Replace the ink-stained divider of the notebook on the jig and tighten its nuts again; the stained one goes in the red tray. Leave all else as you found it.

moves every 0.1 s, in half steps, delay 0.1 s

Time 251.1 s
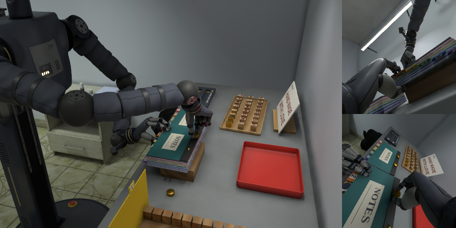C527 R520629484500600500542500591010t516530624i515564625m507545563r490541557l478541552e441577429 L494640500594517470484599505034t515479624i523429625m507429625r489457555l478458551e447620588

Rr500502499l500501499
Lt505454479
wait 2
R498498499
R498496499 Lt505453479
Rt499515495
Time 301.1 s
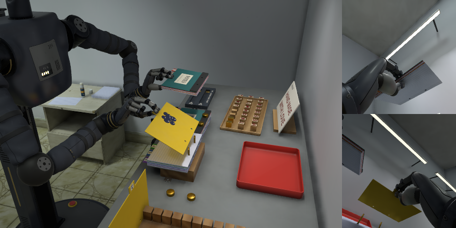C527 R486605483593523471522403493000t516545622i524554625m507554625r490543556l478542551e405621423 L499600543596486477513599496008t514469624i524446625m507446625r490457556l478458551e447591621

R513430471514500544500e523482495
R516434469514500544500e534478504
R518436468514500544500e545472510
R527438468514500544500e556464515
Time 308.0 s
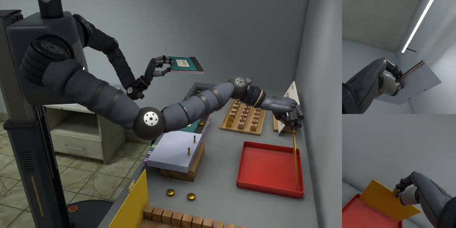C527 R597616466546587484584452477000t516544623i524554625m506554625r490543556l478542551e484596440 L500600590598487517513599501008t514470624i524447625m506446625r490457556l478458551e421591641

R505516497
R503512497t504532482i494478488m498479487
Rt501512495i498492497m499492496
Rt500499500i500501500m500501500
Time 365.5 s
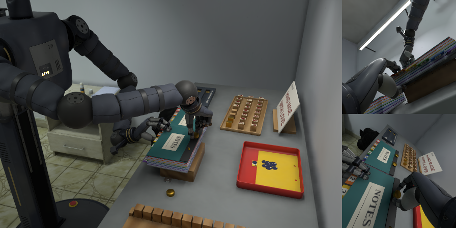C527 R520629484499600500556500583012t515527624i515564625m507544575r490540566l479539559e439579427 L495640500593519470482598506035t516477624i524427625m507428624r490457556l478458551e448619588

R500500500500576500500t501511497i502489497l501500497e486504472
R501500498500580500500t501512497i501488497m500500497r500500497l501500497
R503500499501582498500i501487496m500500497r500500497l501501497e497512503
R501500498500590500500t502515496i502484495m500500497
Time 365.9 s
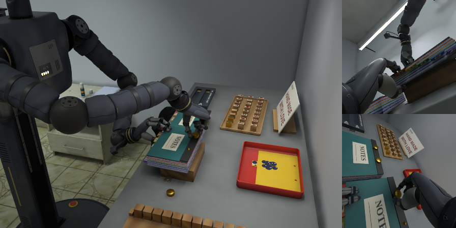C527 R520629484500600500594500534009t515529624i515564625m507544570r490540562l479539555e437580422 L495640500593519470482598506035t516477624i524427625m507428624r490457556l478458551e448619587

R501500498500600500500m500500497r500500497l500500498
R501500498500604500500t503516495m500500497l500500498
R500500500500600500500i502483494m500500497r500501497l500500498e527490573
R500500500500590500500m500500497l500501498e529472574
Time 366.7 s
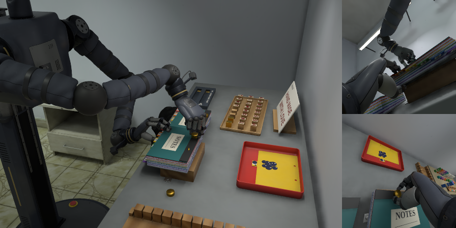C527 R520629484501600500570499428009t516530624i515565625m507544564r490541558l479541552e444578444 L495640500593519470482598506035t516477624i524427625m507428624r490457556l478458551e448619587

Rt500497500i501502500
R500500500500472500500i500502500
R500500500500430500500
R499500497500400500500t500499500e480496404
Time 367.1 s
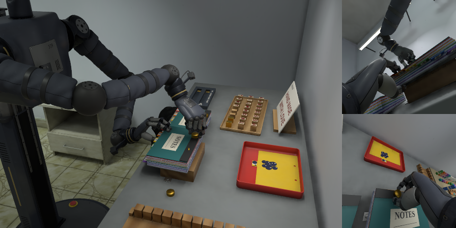C527 R520629484500600500584500446013t516527624i516568626m507544566r491540559l478539553e443578438 L495640500593519470482598506035t516477624i524427625m507428624r490457556l478458551e448619587

R499500496502390501500t500499500m500500504r500500503l500500503
R501500498502396501500m500500505
R502500501502406501500t500499500m499500506r500499503l501499503e483484448
R502498501503412499500m499499503r500500502l501499503
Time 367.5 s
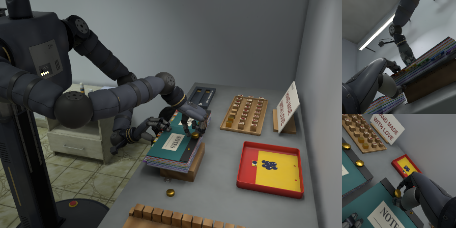C527 R520630484499600500598501519014t515526624i516568626m507544571r491540561l478539556e438576423 L495640500593519470482598506035t516477624i524427625m507428624r490457556l478458551e448619587

R503498499503418499500t500499500m499500502r500500502
R503500499503422499500m500500502r500500502
R502500501502424501500r500500502l500500501
R502500501500424500500l500500501
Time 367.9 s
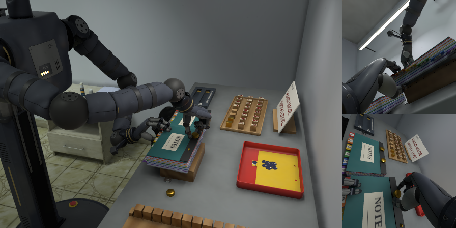C527 R520630484500600500576500565015t515526624i516568626m506543573r491539564l479538558e438576421 L495640500593519470482598506035t516477624i524427625m507428624r490457556l478458551e448619587

R501500498500424500500t500502500i500497499r499501502l500501502
R500500500501446498500t500504500i500494499
R500500500501476498500i500495500
R501500498500496500500t500499500
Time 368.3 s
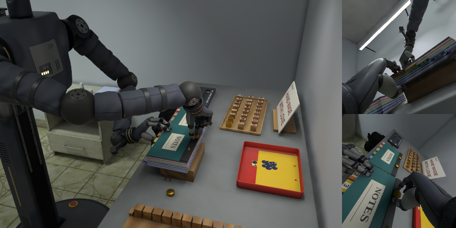C527 R520629484500600501540500592012t515527624i516565625m506543574r490540566l479539560e441577431 L495640500593519470482598506035t516477624i524427625m507428624r490457556l478458551e448619587

R500500500500504500500t500502500i500499500
R500500500498522499500t500508498i501493497m500500499r500500499l500500498
R501502498500542500500t501516496i502487496m500500497r500500497e489496461
R501500498500558500500t502518495i502485495l501500497
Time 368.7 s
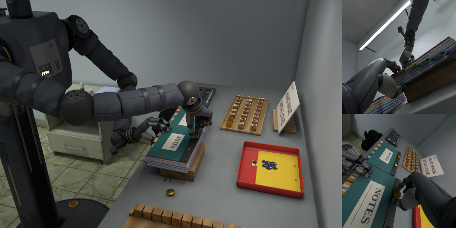C527 R520630484500600500554500584010t514528624i516563625m506543573r490540565l479539559e439577426 L495640500593519470482598506035t516477624i524427625m507428624r490457556l478458551e448619587

R501500498500568500500m500500497r500500497
R500500500500574500500i502485495m500500497r500500497l501501497
R500500500502576501500m500500497e497492489
R500500500502576501500m500500497r500500497l500500498
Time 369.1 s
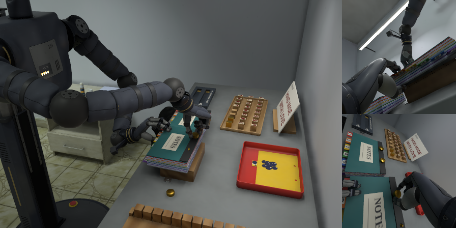C527 R520630484500600500585500552009t514529624i516563625m506544570r490540562l479540556e438574421 L495640500593519470482598506035t516477624i524427625m507428624r490457556l478458551e448619587

R500500500500580500500m500500497r500501497l500500498
R500500500500592500500
R500500500500600500500m500500497r500501497l500501498
R500500500500598500500e525500573
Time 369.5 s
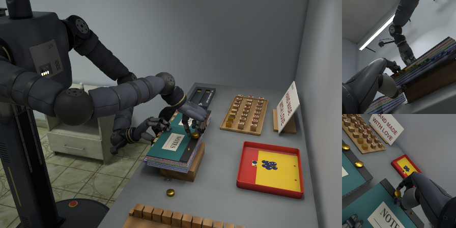C527 R520630484500600501598500482009t514530624i517563625m506544566r490541558l479540553e440575428 L495640500593519470482598506035t516477624i524427625m507428624r490457556l478458551e448619587

R500500500500592500500
R500500500497580501500t504516496m500501498r500501499l500501498
R497500501499562502500
R497500501499532502500
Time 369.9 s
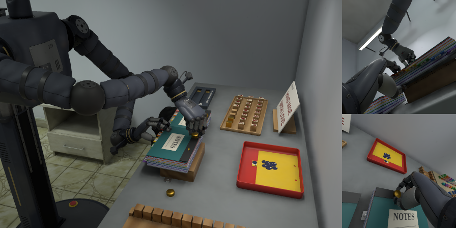C527 R520630484501600500573500431009t514530624i517564625m506544563r490542557l478542551e444576443 L495640500593519470482598506035t516477624i524427625m507428624r490457556l478458551e448619587

R498500499499510502500t504515495i501484495m500501499r500501499
hold
hold
hold
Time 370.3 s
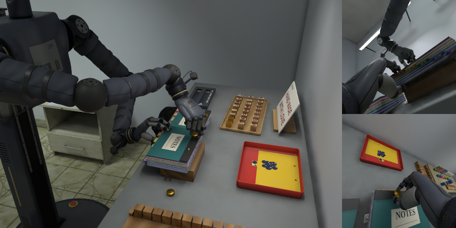C527 R520630484500600500569500428009t516530624i515564625m506545562r490543556l478542551e444576445 L495640500593519470482598506035t516477624i524427625m507428624r490457556l478458551e448619587

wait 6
Rt501514496i503483494
hold
hold
hold
Rt500509498i501490497
Rt500502500i500498500
Rt500499500i500501500
R500500500500490500500t500498500i500502500
R500500500500452500500t500498500i500502500e493496450
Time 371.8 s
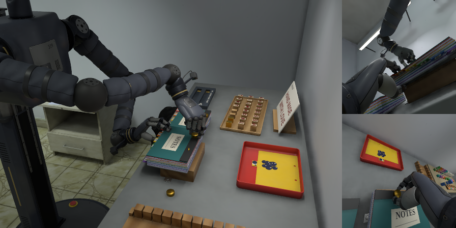C527 R520629484500600500572500430012t516529624i515567626m506545562r490543556l478542551e444576444 L495640500593519470482598506035t516477624i524427625m507428624r490457556l478458551e448619587

R501500498500414500500t500498500
R499500496500396500500e474496402
R499502497502392501500t500498500m500499503r500499502l500499501
R500500500502400501500m500499506r500497503l501498505e477488434
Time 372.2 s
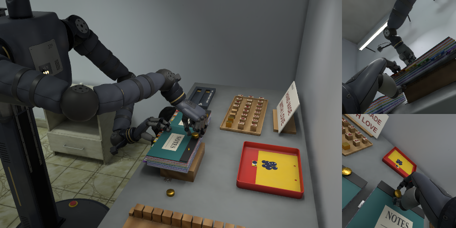C527 R520630484500600500599500483014t516527624i515568626m506545562r490543556l478542551e441575430 L495640500593519470482598506035t516477624i524427625m507428624r490457556l478458551e448619587

R503498499503410499500r500498506e486480456
R503498497501416498500t499499500m500501504
R503498497501422498500m500501504r500500503 Lt506450472
R503498499502426501500m500500502r500500502l500500502
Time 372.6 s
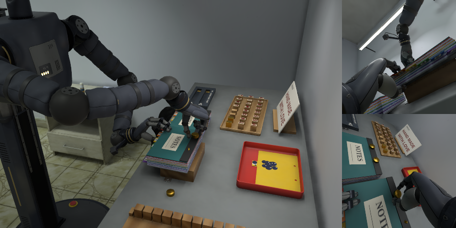C527 R520630484500600500585500553016t515526624i515568626m507545569r490540562l479540556e438573421 L495640500593519470482598506035t516477624i524427625m507428624r490457556l478458551e448619588

R502500501502426501500m500500502r500500502
R500502500500424500500m500500502
R501500498500432500500t500505500i500494500m500499504r500500503l500499503
R500500500501458498500
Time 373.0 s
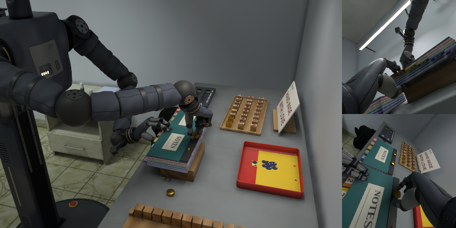C527 R520629484499600500551500586016t515525624i515568626m507545571r490540563l478540557e439576426 L495640500593519470482598506035t516477624i524427625m507428624r490457556l478458551e448619587

R500500500501484498500
R500500500500500500500t500503499i500497499
R500500500500510500500t501509498i502491497m500500498r500500498l501501498
R501502498500528500500t501515496i503485495m500500497r500500497
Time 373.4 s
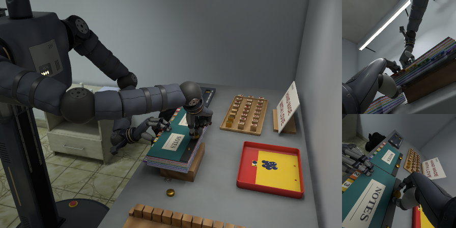C527 R520629484500600501543500590011t515527624i515563625m507544574r490540565l478539559e441577429 L495640500593519470482598506035t516477624i524427625m507428624r490457556l478458551e448619587

R501502498500548500500t502517495i503484495l501501497e488490458
R501500498500562500500t502518495i502484495m500500497r500500497l501500497
R501500498500570500500m500500497r500500497e489486467
R500500500500574500500t502515496i501486495m500500497l500500498
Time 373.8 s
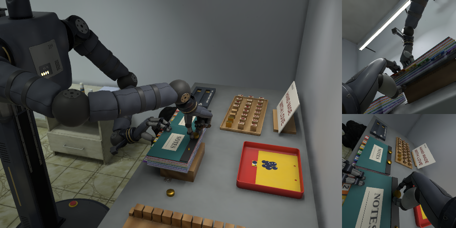C527 R520630484500600500571500570009t515529624i516563625m507544570r491540562l479540556e439575423 L495640500593519470482598506035t516477624i524427625m507428624r490457556l478458551e448619587

R500500500500574500500t502509498i501490497m500500497r500500497l500500498
R500500500500574500500t502507498i501492498m500500497l500500498
R500500500500584500500m500500497r499501497l500501498
R500500500500596500500t502509498i501490497m500500497l500501498
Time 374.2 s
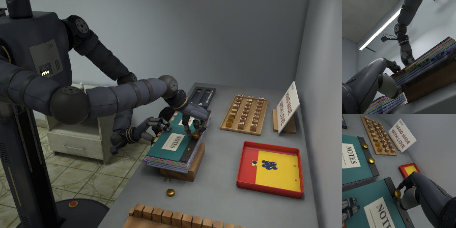C527 R520630484500600500598500522010t515529624i515564626m507544567r491540559l479540554e438572421 L495640500593519470482598506035t516477624i524427625m507428624r490457556l478458551e448619587

R500500500500600500500t502510497i501487496e524502564
R500500500500598500500t502512497i502486496m500501498r500501499l500501499
R500500500500588500500t502514496i502484495l500501499
R500500500500576500500t502515496e516500576
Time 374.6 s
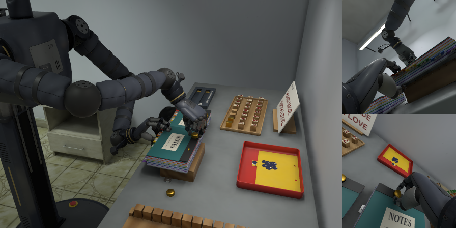C527 R521630484501600500585499447010t515529624i515564626m507545564r490541557l478541552e444574437 L495640500593519470482598506035t516477624i524427625m507428624r490457556l478458551e448619587

R498500499499554502500t501507498i501492498
R498500499499526502500t500499500i500501500m500499501r500499500l500499501
Rt500498500i500502500
R498500499500498500500t500497500i500503500
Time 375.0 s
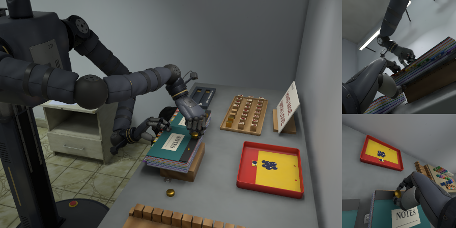C527 R521629484501600500569499428012t515528624i515566626m507544564r490541557l478541552e445573445 L495640500593519470482598506035t516477624i524427625m507428624r490457556l478458551e448619587

R498500499500468500500t500497500
R500502500499426502500t500498500
R499500496499398502500e478492403
R499500497502390501500
